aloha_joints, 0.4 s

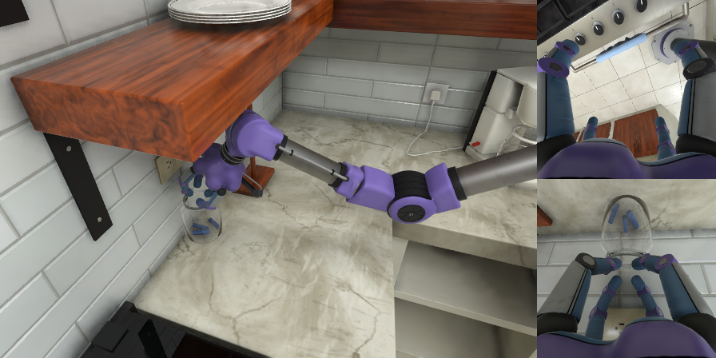R joints 50 13 67 28 -99 1, 852 -451 154, 55 -25 -79, 80 42 43, 32, tips 0 -26 179, 26 1 178, 1 26 178, -26 -1 178. L joints -1 137 118 -70 81 -93, 444 406 299, 0 0 -100, 0 -100 0, 195, tips 0 110 179, 110 0 179, 0 -110 179, -110 0 179. Camera 660 270 726, 1 -80 -60, -100 1 -2
[-0.024, 2.394, 2.055, -1.223, 1.420, -1.630, 1.00, 0.000, 0.110, 0.179, 0.110, 0.000, 0.179, 0.000, -0.110, 0.179, -0.110, 0.000, 0.179, 0.873, 0.228, 1.178, 0.493, -1.720, 0.025, 0.16, 0.000, -0.026, 0.179, 0.026, 0.001, 0.178, 0.001, 0.026, 0.178, -0.026, -0.001, 0.178]

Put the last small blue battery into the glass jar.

[-0.023, 2.393, 2.055, -1.224, 1.421, -1.630, 1.00, 0.000, 0.110, 0.179, 0.110, 0.000, 0.179, 0.000, -0.110, 0.179, -0.110, 0.000, 0.179, 0.850, 0.230, 1.292, 0.549, -1.838, 0.080, 0.18, 0.000, -0.027, 0.179, 0.027, 0.000, 0.179, 0.001, 0.027, 0.179, -0.027, 0.000, 0.179]
